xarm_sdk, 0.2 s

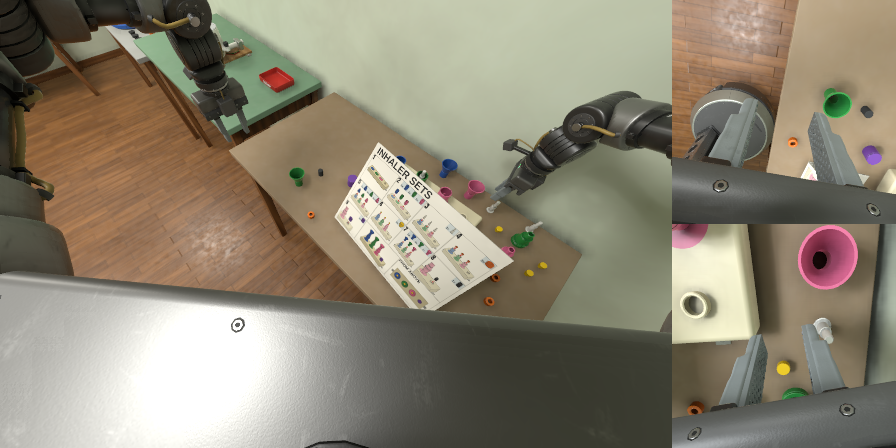R 579 -463 969, 7 10 -99, 84 -55 0, 31. L 609 330 1112, 0 0 -100, 71 -71 0, 45. Camera 115 5 1542, 47 4 -88, 9 -100 0
right.set_servo_cartesian([578.9, -463.4, 968.6, -179.9, -6.9, 56.7])
right.set_gripper_position(242)
left.set_servo_cartesian([609.4, 330.2, 1111.6, 179.9, -0.1, 45.0])
left.set_gripper_position(347)

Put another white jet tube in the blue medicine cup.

right.set_servo_cartesian([562.5, -517.4, 955.3, -180.0, -8.3, 48.7])
left.set_servo_cartesian([609.5, 330.3, 1111.4, 179.9, -0.1, 45.1])
